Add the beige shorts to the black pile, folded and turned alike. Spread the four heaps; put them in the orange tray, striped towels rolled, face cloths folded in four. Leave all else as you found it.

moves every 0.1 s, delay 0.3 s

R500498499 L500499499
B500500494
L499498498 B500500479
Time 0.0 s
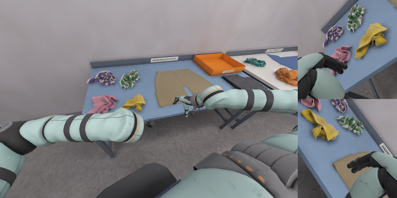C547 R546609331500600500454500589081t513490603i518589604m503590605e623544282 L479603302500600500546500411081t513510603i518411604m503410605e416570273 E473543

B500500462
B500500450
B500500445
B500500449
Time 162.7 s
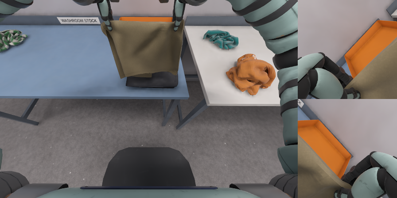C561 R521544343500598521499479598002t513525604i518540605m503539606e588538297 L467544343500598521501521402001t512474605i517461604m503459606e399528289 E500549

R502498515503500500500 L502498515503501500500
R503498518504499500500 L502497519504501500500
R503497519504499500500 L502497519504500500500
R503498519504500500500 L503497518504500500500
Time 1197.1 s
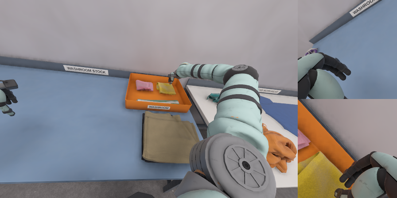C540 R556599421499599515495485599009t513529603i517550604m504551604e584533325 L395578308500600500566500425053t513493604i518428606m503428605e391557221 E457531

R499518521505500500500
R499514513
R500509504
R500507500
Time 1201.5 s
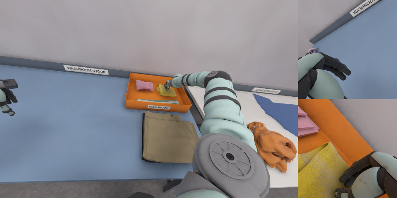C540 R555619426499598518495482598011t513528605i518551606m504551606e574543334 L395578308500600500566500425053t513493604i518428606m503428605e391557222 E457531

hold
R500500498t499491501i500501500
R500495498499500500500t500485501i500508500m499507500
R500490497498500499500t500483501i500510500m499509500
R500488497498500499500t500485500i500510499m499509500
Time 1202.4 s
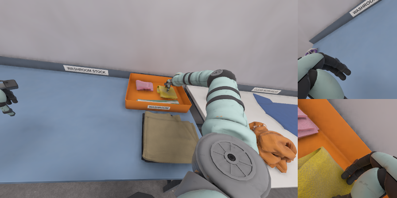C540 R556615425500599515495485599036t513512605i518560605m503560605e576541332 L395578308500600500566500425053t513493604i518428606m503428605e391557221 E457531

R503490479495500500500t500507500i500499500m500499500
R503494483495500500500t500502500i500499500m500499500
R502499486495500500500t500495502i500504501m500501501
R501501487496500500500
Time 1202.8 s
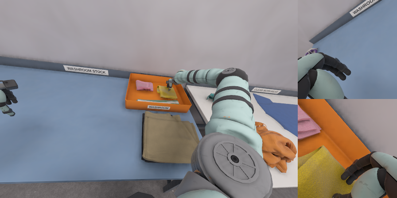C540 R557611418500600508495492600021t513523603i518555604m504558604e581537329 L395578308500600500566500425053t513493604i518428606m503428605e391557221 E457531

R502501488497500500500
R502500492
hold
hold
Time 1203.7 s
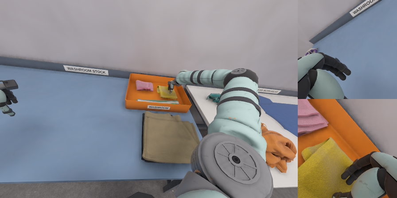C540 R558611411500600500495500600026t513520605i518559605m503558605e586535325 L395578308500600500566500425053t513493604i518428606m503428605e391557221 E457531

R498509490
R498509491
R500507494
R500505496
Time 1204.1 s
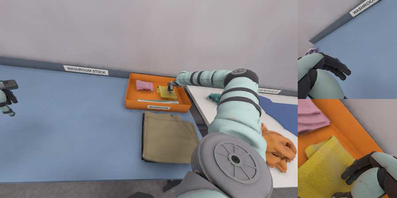C540 R558614409500600500495500600026t513520605i518559605m503558605e586536325 L395578308500600500566500425053t513493604i518428606m503428605e391557221 E457531

R500504497
R500504498
R500504498i500499500
R500505498
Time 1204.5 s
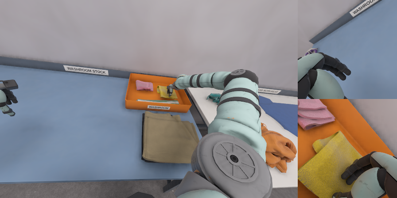C540 R558618407500600500495500600026t513520605i518559605m503558605e586536325 L395578308500600500566500425053t513493604i518428606m503428605e391557221 E457531

R500506498
R500507497
R500507497
Rt500499500
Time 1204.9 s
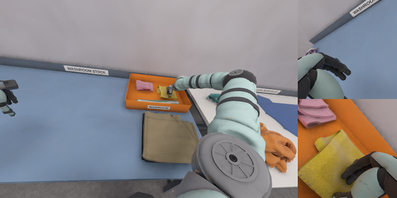C540 R557619407500600501495499600026t513521605i518559605m503558605e586537326 L395578308500600500566500425053t513493604i518428606m503428605e391557222 E457531

hold
hold
Rt500505500i500496501m500496501
hold
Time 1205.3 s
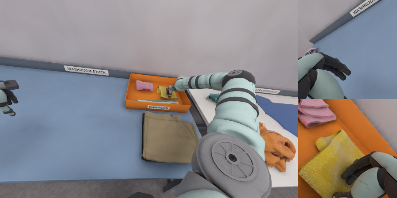C540 R557620408500600502495498600026t513521605i518559605m503558605e586537327 L395578308500600500566500425053t513493604i518428606m503428605e391557222 E457531

Ri500495500
R501507498t500505500i500499500
Rt500506500m500500499
hold
Rt500507500
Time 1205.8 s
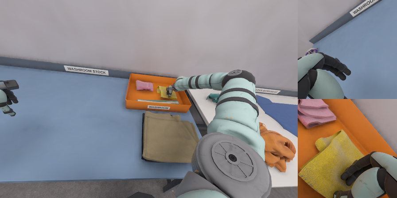C540 R557620408500600502495498600021t512524605i518557606m503557606e586537327 L395578309500600500566500425053t513493604i518428606m503428605e391557223 E457531

Rt500508499m500501500
Rt500509499m500501501
Rt501511496i500493498m500498500
Rt503525489i500483495m501493498
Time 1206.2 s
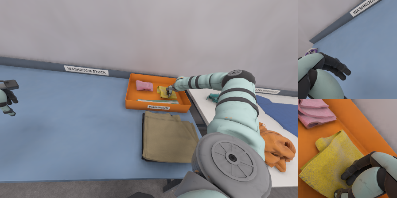C540 R557620408499600502495498600018t512527606i517558606m503557604e586537327 L395578309500600500566500425053t513493604i518428606m503428605e392557223 E457531

Rt505536479i499474490m501488496
Rt506535478i499473489m501487496
Rt506530480m500489496
Rt506529481i497478490
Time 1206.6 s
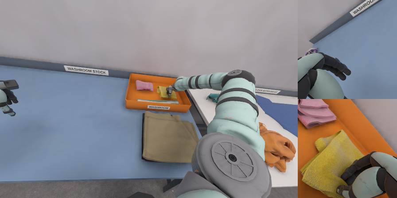C540 R557620408499600502495498600007t513536603i518556605m503556604e586537327 L395578309500600500566500425053t513493604i518428606m503428605e392557223 E457531

hold
hold
Ri500477490m501489496
hold
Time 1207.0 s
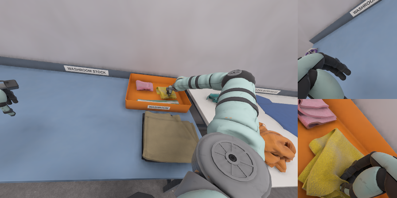C540 R557620408499600502495498600002t511539602i517552604m503555604e586537327 L395578308500600500566500425053t513493604i518428606m503428605e392557223 E457531

hold
Rt507529480i499477489
Ri499477489
hold
hold
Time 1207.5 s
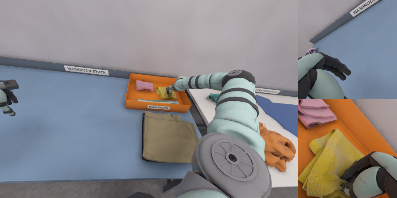C540 R557620408499600502495498600002t511539602i517552605m503555604e586537327 L395578308500600500566500425053t513493604i518428606m503428605e392557222 E457531

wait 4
R501503499
R501499499500500499500
R500497500501500500500
R500494500502500500500
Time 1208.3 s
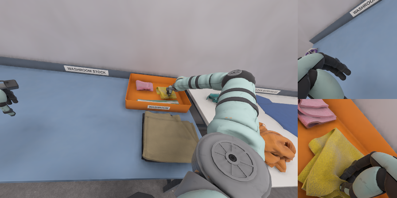C540 R557620408499600502495498600002t512539602i519552605m504555604e586537327 L395578308500600500566500425053t513493604i518428606m503428605e392557222 E457531

R500492500502499500500
R499491500502500500500m500488495
R498490501503500500500
R499490502503500500500
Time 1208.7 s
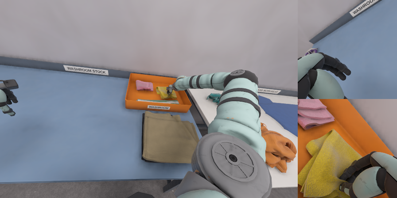C540 R558618407500600504495496600002t512539602i519551605m504555604e587536325 L395578308500600500566500425053t513493604i518428606m503428605e391557222 E457531

R499491502503500500500
R499491502503500500500t507530480
R498491503503500500500
R498491503503500500500
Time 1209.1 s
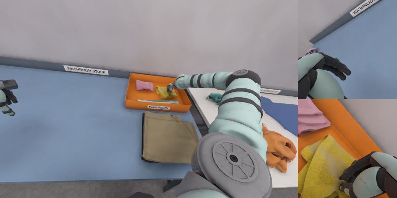C540 R557615409500600508495492600001t511539602i519551604m503555604e588536324 L395578308500600500566500425053t513493604i518428606m503428605e391557221 E457531

R498491503503500500500
R499491502503500501500
R500493500
hold
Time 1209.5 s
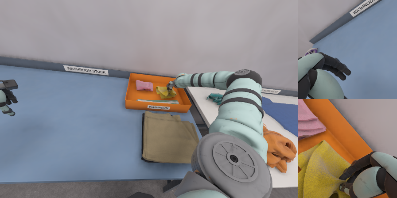C540 R556611411500599512495488599001t511539602i519551604m503555604e588535324 L395578308500600500566500425053t513493604i518428606m503428605e391557221 E457531

R500498499
hold
hold
R500501497499499499500
R500503496498498499500
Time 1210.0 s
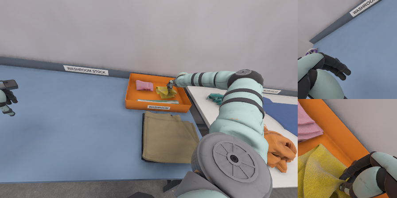C540 R556610412499599514495486599001t511539602i519551604m503555604e588535323 L395578308500600500566500425053t513493604i518428606m503428605e391557221 E457531

R501503496497499500500
R501503496497499500500
R501503496497498500500
R501503496497498500500
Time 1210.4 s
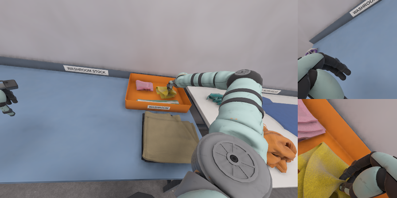C540 R556611411499599512493488599001t511539602i519551604m503555604e588535324 L395578308500600500566500425053t513493604i518428606m503428605e391557221 E457531

R500504495497499500500
R500504495497499499500
R501504495497499499500
R501504495497500500500
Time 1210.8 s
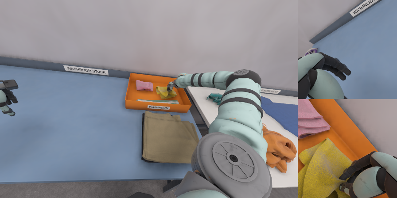C540 R557613410499600507491493599001t511539602i519551604m503554604e588536324 L395578308500600500566500425053t513493604i518428606m503428605e391557221 E457531

R501504495497500500500
R501503496497499500500
R500502497
hold
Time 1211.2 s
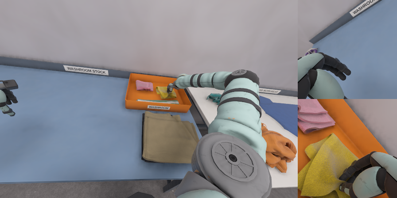C540 R557616408500600502490498599001t511539602i519551604m503554604e587536325 L395578308500600500566500425053t513493604i518428606m503428605e391557221 E457531

R500499498
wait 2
R499501499
R499503500
R499504500
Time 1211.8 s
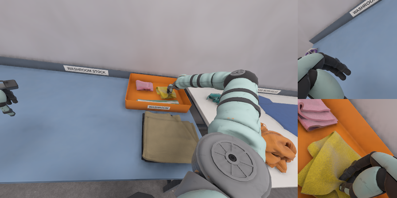C540 R557617407500600500489500599001t511539602i519551604m503554604e587536325 L395578308500600500566500425053t513493604i518428606m503428605e391557222 E457531

R498504500
hold
R499503499e494499503
hold
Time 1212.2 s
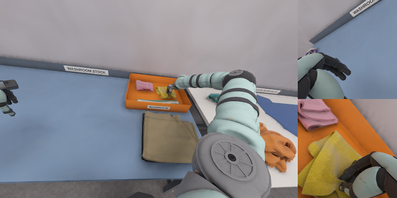C540 R557618408500600500489500599001t511539602i519551604m503554604e586537326 L395578308500600500566500425053t513493604i518428606m503428605e391557222 E457531

hold
R500502499
hold
Rt507529481m501489496
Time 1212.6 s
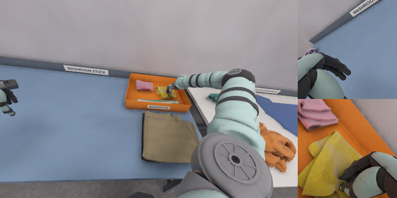C540 R557618408500600500490500599001t511539602i519551604m503554604e585536327 L395578308500600500566500425053t513493604i518428606m503428605e391557222 E457531

Rt505519489i498485494m501493498
Rt502497499i499499499m501501500
Rt501480502i499509501m500506501
Rt502478502i500511501m500507501
Rt502477502i500512501m500508501
Rt502483501i500511501m500507501
Rt500495500i500509501
Rt500502500m500504501
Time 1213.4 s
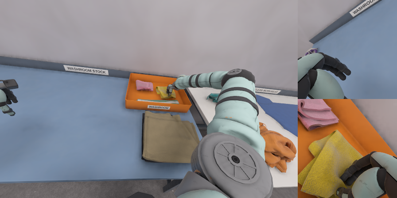C540 R557619408500600500489500599018t512526604i518555605m503558604e585536326 L395578308500600500566500425053t513493604i518428606m503428605e391557222 E457531

Rt499505500
hold
Ri500503500
Rt500501500i500502500m501501501
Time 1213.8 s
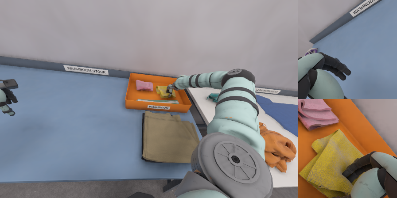C540 R557619408500600500489500599038t513513604i518564605m503563605e585536326 L395578308500600500566500425053t513493604i518428606m503428605e391557222 E457531

Ri500501500
Rm500500501
Ri500500501
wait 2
Ri501500500m500500501
hold
Ri500499499m500499500
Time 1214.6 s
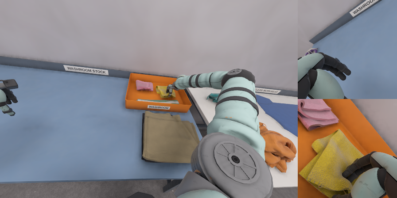C540 R557619408500600501489499599034t513517604i518563606m503563606e585536326 L395578308500600500566500425053t513493604i518428606m503428605e391557222 E457531

hold
Ri500499500
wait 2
R500497498i500499500
R500495498
R500493498
R500491498i500499500
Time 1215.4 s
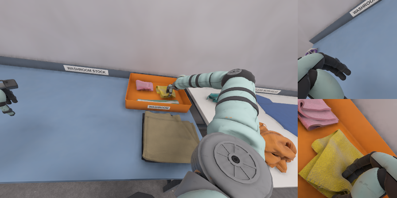C540 R557619408500600501489499599033t513517604i518562605m504562605e585536326 L395578308500600500566500425053t513493604i518428606m503428605e391557222 E457531

R500485496502501500500i500499500
R501480495504502500500
R502478495505502500500
R502478495504502500500
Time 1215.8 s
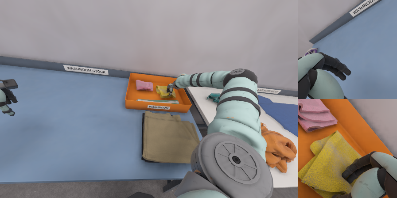C541 R557616408500600500489500599033t513517604i518562605m504562606e586536325 L395578308500600500566500425053t513493604i518428606m503428605e391557221 E457531

R502478495504502501500
R501480495504502501500
R501487496503502500500
hold
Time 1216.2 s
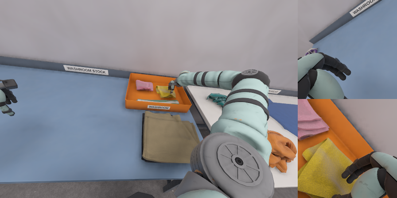C540 R558608407500600507492493599032t513517604i518561605m503562606e591534321 L395578308500600500566500425053t513493604i518428606m503428605e391557221 E457531

hold
hold
hold
hold
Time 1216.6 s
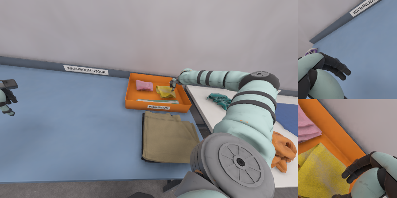C540 R558602406500599511495489599032t513517604i518561605m503562606e594533318 L395578308500600500566500425053t513493604i518428606m503428605e391557222 E457531

R500498499
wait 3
R498498499500499500500
R495498499 B500499498
R493498499 B499499496
R491499499500499500500 B499498494
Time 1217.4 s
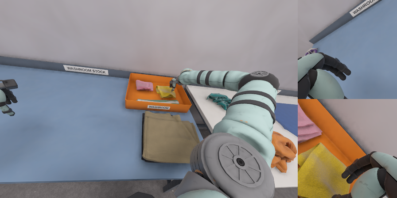C540 R558603406499599511495489599032t513517604i518561605m503562606e594533318 L395578308500600500566500425053t513493604i518428606m503428605e391557221 E457531

R488498499500498500500 B499497493
R485498500500498500500 B499497491
R482498500500498500500 B499497490
R480498499500498500500 B499496488
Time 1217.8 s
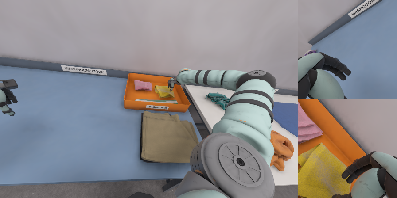C540 R555603406499599511493489599032t513517604i518561605m503562606e593533319 L395578308500600500566500425053t513493604i518428606m503428605e391557221 E457531

R477498499500497500500 B498496487
R475498500500497500500 B498495486
R473497499501497500500 B498495484
R472498499501497501500 B498495483
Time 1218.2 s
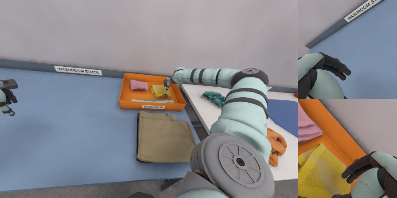C540 R546603407499599510490490599032t513517604i518561605m503562606e589533322 L395578308500600500566500425053t513493604i518428606m503428605e391557221 E457531

R469498498500496501500 B498494482
R467498497500496500500e479498512 B498493481
R466498497500496500500 B497493480
R465498497500496500500 B497493479
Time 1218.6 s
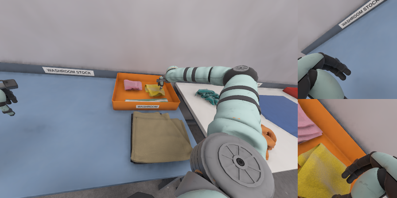C540 R534603407498599511485489598032t513517604i518561605m503562606e583533326 L395578308500600500566500425053t513493604i518428606m503428605e391557220 E457531

R464498496500496500500 B497493479
R462497495500495500500 B497493478
R460497494500495500500 B497493477
R460498494501495500500 B497492477
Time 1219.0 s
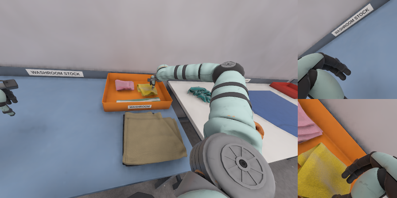C540 R518603406498599510479490597032t513517604i518561605m503562606e574533331 L395578308500600500566500425053t513493604i518428606m503428605e391557220 E457531

R460498493501495501500 B497492477
R461498492500495501500e471500507 B497492476
R461498491500496500500 B497492476
R460498490500496500500 B497492476
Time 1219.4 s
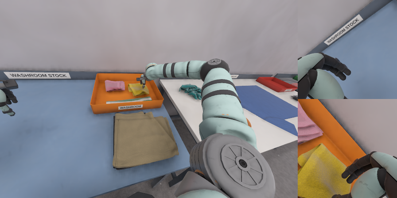C540 R501603404497599510472489595032t513517604i518561605m503562606e564534335 L395578308500600500566500425053t513493604i518428606m503428605e391557220 E457531

R460498490500495500500 B497493476
R461498489501495500500 B497493476
R461498488501495501500 B497492477
R463498488500495501500 B497492478
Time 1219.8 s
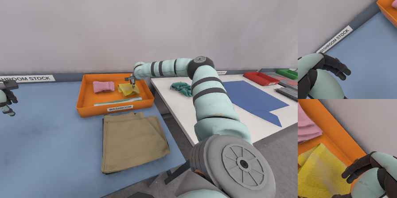C540 R483603401497599509465490593032t513517604i518561605m503562606e552534337 L395578308500600500566500425053t513493604i518428606m503428605e391557220 E457531

R465498488500496500500e470503499 B497493478
R465498487501496500500e469503498 B497493478
R466498487501496500500e472505497 B497493479
R468497487500496500500e472507497 B498493480
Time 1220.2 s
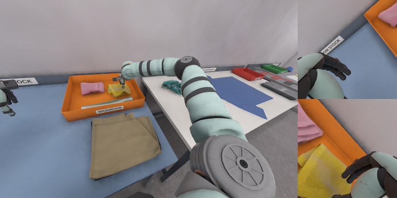C540 R468603397496599509459490591032t513517604i518561605m503562606e542536338 L395578308500600500566500425053t513493604i518428606m503428605e392557221 E457531

R470498487500496500500e474507496 B498494481
R472498488500496501500e476505495 B498494482
R473498487500496501500e477507495 B498494483
R475497488501497500500 B498495484
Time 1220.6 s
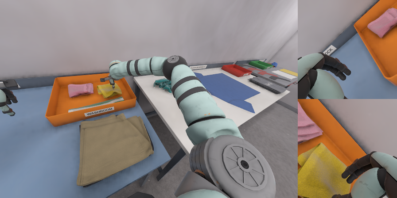C540 R451603391496599509453490588032t513517604i518561605m503562606e529537337 L395578308500600500566500425053t513493604i518428606m503428605e391557220 E457531

R479498488501497500500 B498495485
R480498489 B498495487
R482499491500498501500 B498496488
R485499491500498500500 B499497489
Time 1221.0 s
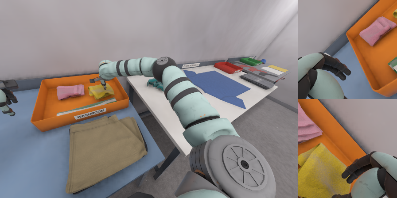C540 R439603386495599509448490585032t513517604i518561605m503562606e519538335 L395578308500600500566500425053t513493604i518428606m503428605e391557220 E457531

R488498492500498500500 B499497491
R489498493 B499498493
R493498494501499500500 B499498495
R495498495501499500500 B499498496
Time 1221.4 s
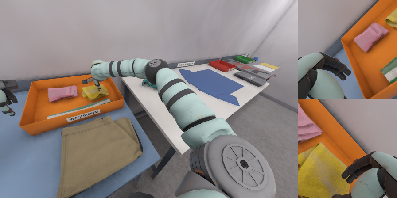C540 R431603383494599508446490583032t513517604i518561605m503562606e514541333 L395578308500600500566500425053t513493604i518428606m503428605e391557221 E457531

R497498497 B500499497
R498498497500499500500
R495499495 B501499498
R491499490500499500500 B502496494
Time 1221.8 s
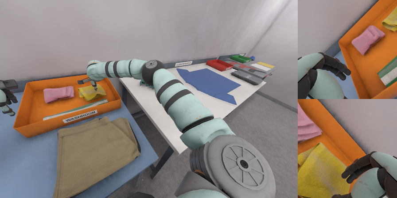C540 R428603381494599509444489582032t513517604i518561605m503562606e511541332 L395578308500600500566500425053t513493604i518428606m503428605e392557221 E457531

R486498485500498501500 B503494490
R483499482500497501500 B504492487
R479499478500496500500e479504488 B505489483
R475498474500496500500 B506488481
